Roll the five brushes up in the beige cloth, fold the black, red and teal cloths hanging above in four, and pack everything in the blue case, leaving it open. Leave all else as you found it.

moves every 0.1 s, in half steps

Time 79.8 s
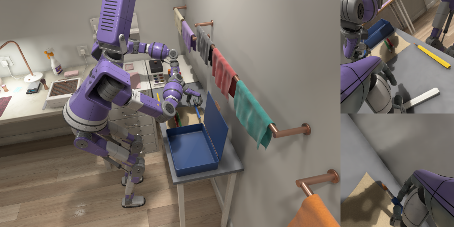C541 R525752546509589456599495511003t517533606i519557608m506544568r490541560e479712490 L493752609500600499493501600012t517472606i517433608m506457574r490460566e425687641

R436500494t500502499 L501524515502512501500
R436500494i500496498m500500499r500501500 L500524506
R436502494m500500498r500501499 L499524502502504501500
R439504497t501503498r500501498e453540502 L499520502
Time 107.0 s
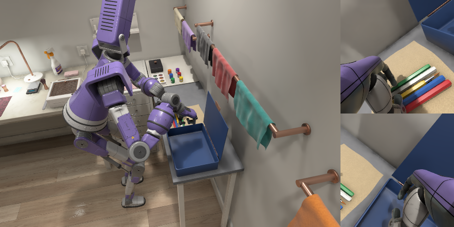C541 R510734490491600498596509525011t517528607i517565608m507544574r490541565e451715428 L495756537500600500401500484011t517471606i518435608m507456574r490460566e434727597

hold
L500498500
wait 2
R500498500
R502490501e501492503 L502490501e484502486
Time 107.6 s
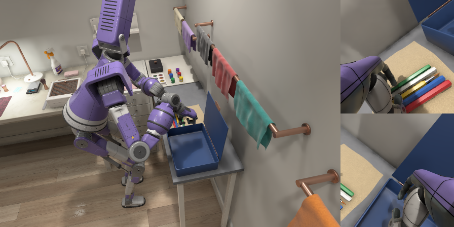C541 R510734490491600498596509525011t517528607i517565608m507544574r490541565e451715428 L495755537500600500401500484011t517471606i518435608m507456574r490460566e434727597

R502472501e498480506 L502472501501500498500e464500466
R502454501501500498500e497466508 L503454499e451490453
R500444500e499458508 L503444499e453480447
R502442501e500454506 L502442501501500498500e458472451
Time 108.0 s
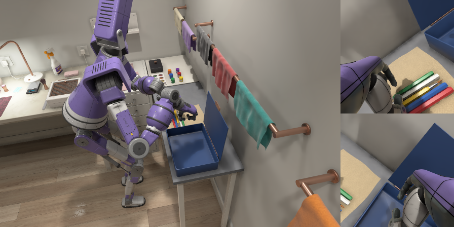C541 R511726490493600498597508525011t517528607i517565608m507544574r490541565e451709429 L496747537501600500401501485011t517471606i518435608m507456574r490460566e426726589

R500448500e498454506 L499448502e462468457
R500456500498500499500e494456506 L500456500e467466461
R498460499e492458505 L498460499e464464457
R498470499499500502500e485458505 L496470499e461462456
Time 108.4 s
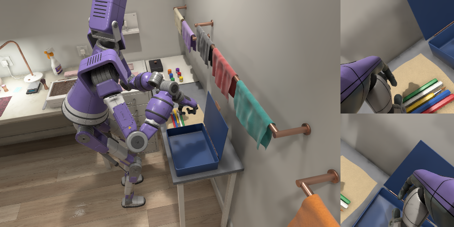C541 R511716490493600498597507525011t517528607i517565608m507544574r490541565e451700431 L496737537501600500401501485011t517471606i518435608m507456574r490460566e419719580

Re482470504 L494486498499500502500e458470457
R498502499 L496500499e471486468
Le486500484
R500500500
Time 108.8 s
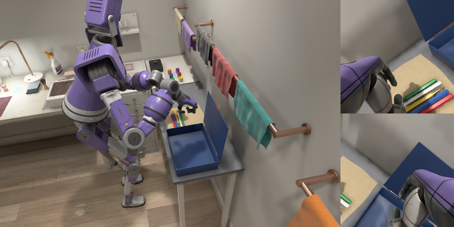C541 R510715490491600498596509525011t517528607i517565608m507544574r490541565e448696431 L495736537500600500401500485011t517471606i518435608m507456574r490460566e413715574

hold
hold
Lt500501503i499498504m499501502
L500500500t501509511i499488513m499498516r500501508
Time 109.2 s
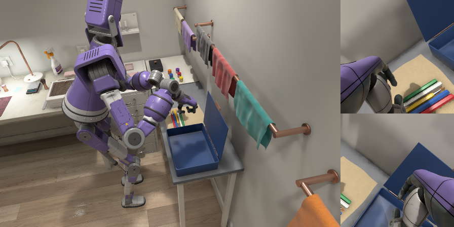C541 R510714490492600498596509525011t517528607i517565608m507544574r490541565e448696431 L495735537500600500401500485012t517472608i517433611m506457576r490460566e413715574

Lt502522517i498474517m498484537r499498529
Lt501533513i501467510m498452545r498469551
Lt499529505i503476502m498443531r498442544
Lt497517500i504491500m500464512r499443522
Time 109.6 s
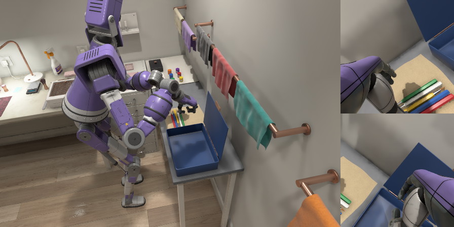C541 R510714490492600498596508525011t517528607i517565608m507544574r490541565e448696431 L495736537500600500401500485091t518507624i518397625m503406626r488418623e413715574

Lt497508499i504495500m500481501r500469504
Lm500492499r500484498
Lm500494499
hold
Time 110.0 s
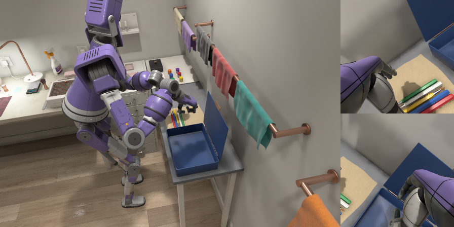C541 R510714490492600498596508525011t517528607i517565608m507544574r490541565e448696431 L495736537500600500401500485096t516512623i521396625m504394625r488394622e413715574

Rt501497504i499504506m499500505r500499501
Rt501487514i498516515m499502520r500498514
Rt501474517i500529515m498523541r499507538
Rt498469511i502532508m497555543r498544552
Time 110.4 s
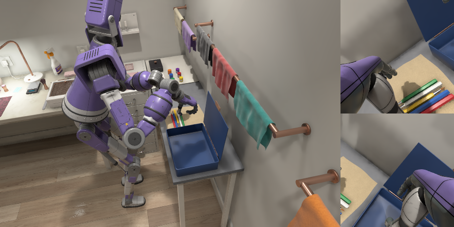C541 R510714490492600498596508525051t518508623i516591625m504556610r489542596e448696431 L495736537500600500401500485096t516512623i521396625m504394625r488393621e413715574

Rt498474503i505518502m499552527r498561539
Rt497486499i504509499m500537507r499549514
Rt499494499m501516500r500526500
Rr500512498
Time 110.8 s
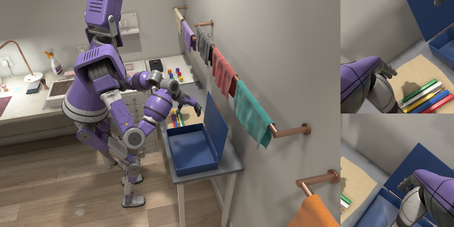C541 R510714490492600498596508525096t515488623i520603625m504605626r488602623e448696431 L495736537500600500401500485096t516512623i521396625m504394625r488393621e413715574

Rr500507499
Ri501500500m500500499r500502499 Lt500497501i500501500m500501500r500501500
R499502502t499505501i501495500m500494499r500494500 L499500502500502500500t499489501i500506500m500507500r500507500
R496504505t499511501i500490500m500488500r500488500 L497502503t499484501i500511500m500512500r500512500e505498517
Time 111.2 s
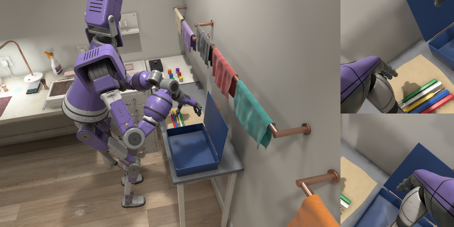C541 R510715490492600498596508525094t515492624i521598627m504602625r488602622e448696431 L495736537500600500401500485089t515504624i521401626m504399625r488398621e413715574

R492508510500498500500t500513501m500487501r500488500 L492506510502506501500t500487500i500510499m500512500r500512500e501498528
R488512517501496498500t500512500i500495498m500487500r500489500 L488508515500508500500t500489500i500511500m500512500r500512500
R483518524501494498500t500511500i500493499m500488500r500489500 L484510520500512500500t500488500i500512500m500512500r500513500
R477522528501494496500t500512500i500488500m500488500r500488500 L481512523500514500500t500487500i500513500m500512500r500512500
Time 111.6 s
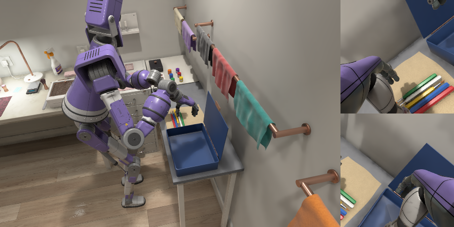C541 R507717494493600498596507528064t515508625i521588625m504585625r488586622e447697432 L492737541500600500400500492057t515488624i521417625m504415625r488415621e411715580

R477524530501492496500t500512500i500487500m500488500r500488500 L480516527500516500500t500488500i500512500m500512500r500512500
R477524530501492496500t500510500i500488500m500488500r500488500 L480516527500514500500t500490500i500512500m500512500r500512500
R478526532501494496500t500509500i500488500m500488500r500488500 L478518526500514500500t500491500i500511500m500512500r500512500
R476526532501494496500t500509500i500489500m500495500r500495500 L479516524500514500500t500496500i500505500m500505500r500505500
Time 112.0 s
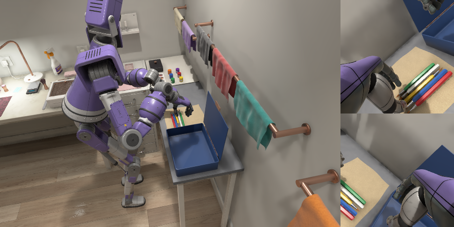C541 R503723500496600499595504532035t515521625i521571625m504570626r488570622e443700434 L488741546500600500400500502029t515476625i521432625m504430625r488430621e406713589

R476526532501492498500t500509500i500495500m500495500r500494500 L480516520500514500500t500497500i500504500m500505500r500505500
R477524530501492498500t500504500i500497500 L481518517500512500500t500500499i500501500m500501500
R476526532501494496500m500499500 L483522511t501494498i500504499m500502499
R476526532501494496500t500506498i500495499m500497499 L485524505499504502500t500498500i500501500m500502500
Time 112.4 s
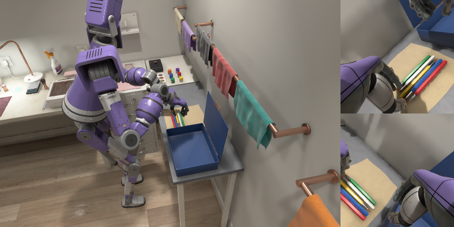C541 R498728507498600499593502537025t515527625i521566625m504567625r488566622e440703437 L484745549500600500400500509023t515472623i521435625m504433625r488434621e401711595

R478524530503494497500t500501500i500499500m500499500 L487524502t500497500i500502500
R480526527501494498500 L487524500t500492499i500505499m500503500
R479528522501494498500 L488526498t500501500i500499500m500501500
R481530517501496498500 L488524498t500503501
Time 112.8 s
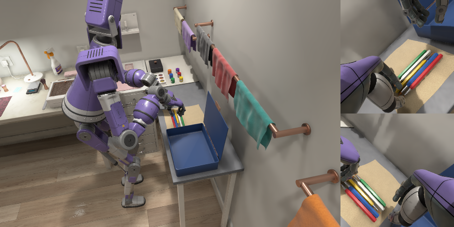C541 R494733512500600500591501541023t515527625i521565625m504566625r488566622e436705439 L482750549500600500400500510018t515469623i521437625m504435625r488434621e398711596

R483532511 L488524498m500499500
R485532505 L488524498
R484534503 L490524498
R486534503 L490520498
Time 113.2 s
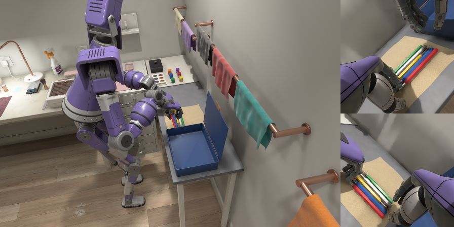C541 R491740513500600500591500541023t515527625i521565625m504566625r488566622e432706439 L479755549500600500400500510022t515472624i521435625m504434625r488434621e395711596

R486534503 L492516499
R486534503 L496510499
R486536503 L498506499
R486534503
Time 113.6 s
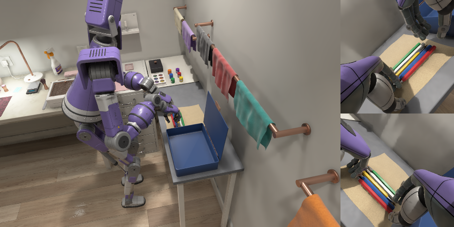C541 R488747514500600500591500541023t515527625i521565625m504566625r488566622e427707439 L479757548500600500400500510022t515472624i521435625m504434625r488434621e393711595

R487534502
R486534503
R486530503
R489526502
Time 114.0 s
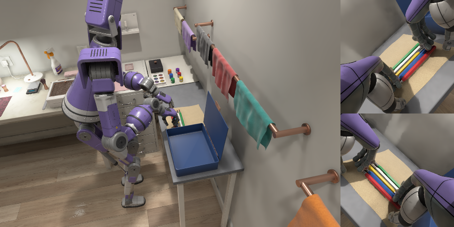C541 R485754515500600500591500541023t515527625i521565625m504566625r488566622e424708440 L479757548500600500400500510022t515472624i521435625m504434625r488434621e393711595

R491522501
R496514501
hold
R498502499
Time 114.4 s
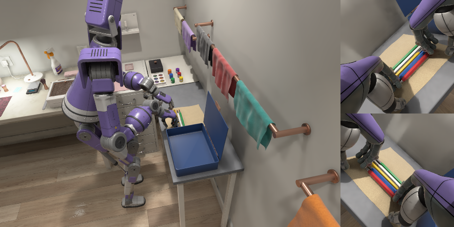C541 R484756515500600500591500541023t515527625i521565625m504566625r488566622e422708440 L479757548500600500400500510022t515472624i521435625m504434625r488434621e393711595

hold
hold
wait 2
R501504498 L499502502
R501506496 L499506502
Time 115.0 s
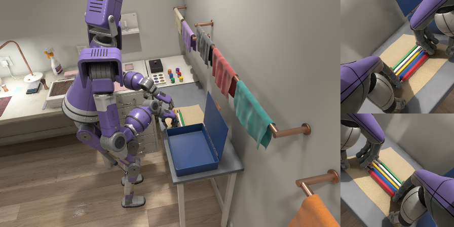C541 R484757515500600500591500541023t515527625i521565625m504566625r488566622e422708440 L478757549500600500400500510022t515472624i521435625m504434625r488434621e393711595

R500508494 L497508503
R500508494 L497510503
R500510494 L499510504
R499508496 L499508502
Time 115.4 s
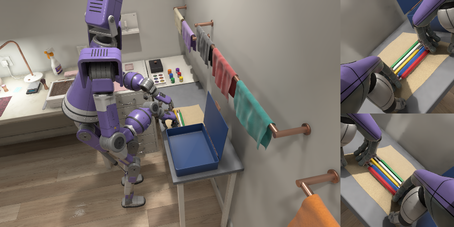C541 R484759513500600500591500541023t515527625i521565625m504566625r488566622e422707439 L478759549500600500400500510022t515472624i521435625m504434625r488434621e393710596

R499504497 L499504502
R501502498
hold
R500500500
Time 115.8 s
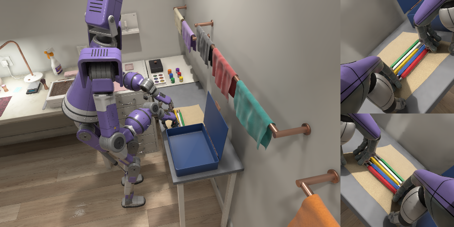C541 R484759513500600500591500541023t515527625i521565625m504566625r488566622e422707439 L478759549500600500400500510022t515472624i521435625m504434625r488434621e393710596

hold
hold
R500502500 L500502500
R500504500 L500504500
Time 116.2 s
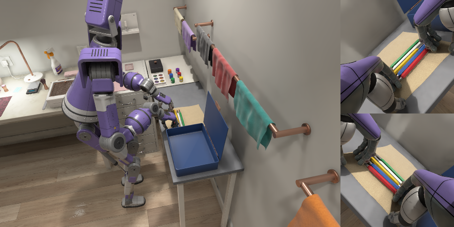C541 R484759513500600500591500541023t515527625i521565625m504566625r488566622e421707439 L478759549500600500400500510022t515472624i521435625m504434625r488434621e393710596

hold
hold
Rm499500500
hold
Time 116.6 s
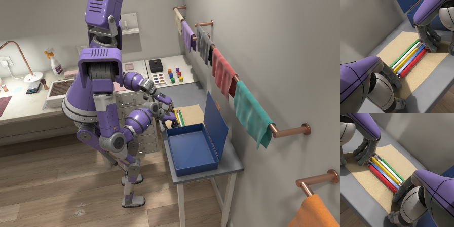C541 R484759513500600500591500541023t515527625i521565625m504566625r488566622e421707439 L478760549500600500400500510022t515472624i521435625m504434625r488434621e392710596

hold
R500502500 L500502500
R500504500
L500502500
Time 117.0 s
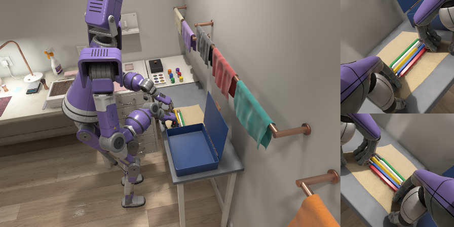C541 R484760513500600500591500541023t515527625i521565625m503565625r488566622e421707439 L478760549500600500400500510022t515472624i521435625m504434625r488434621e392710596

hold
Rm501501500
hold
hold
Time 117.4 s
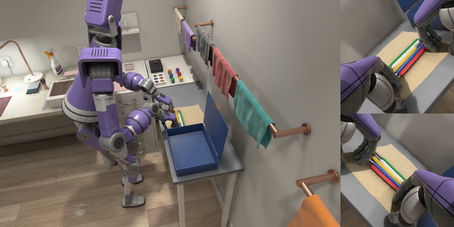C541 R484760513500600500591500541024t515527625i521565625m504566625r488566622e421707439 L478760549500600500400500510022t515472624i521435625m504434625r488434621e392710596

hold
hold
hold
hold
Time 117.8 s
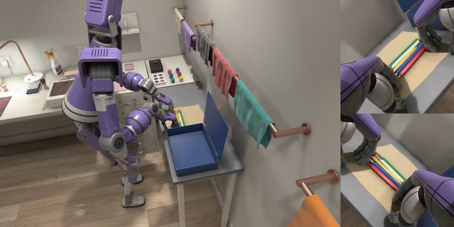C541 R484760513500600500591500541024t515527625i521565625m504566625r488566622e421707439 L478760549500600500400500510022t515472624i521435625m504434625r488434621e392710596

hold
hold
hold
hold
R500502500 L500502500
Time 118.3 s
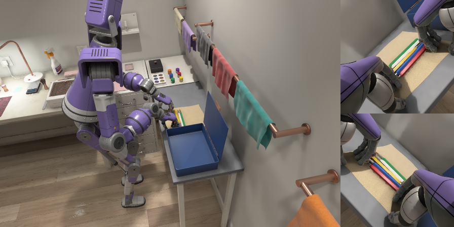C541 R484760513500600500591500541024t515527625i521565625m504566625r488566622e421707439 L478760549500600500400500510022t515472624i521435625m504434625r488434621e392710596

R500504500 L500504500
R500504500
Rt500501500
hold
